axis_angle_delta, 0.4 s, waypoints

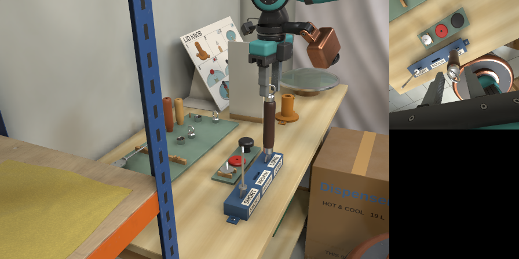R 469 184 229, 0 0 -100, 2 -100 0, 37. Camera -19 897 545, 66 -61 -44, -70 -71 -6

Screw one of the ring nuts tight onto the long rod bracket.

position: 0.0 0.1 0.0; rotation: -0.01 -0.03 1.00 11.0; gripper: 0.0
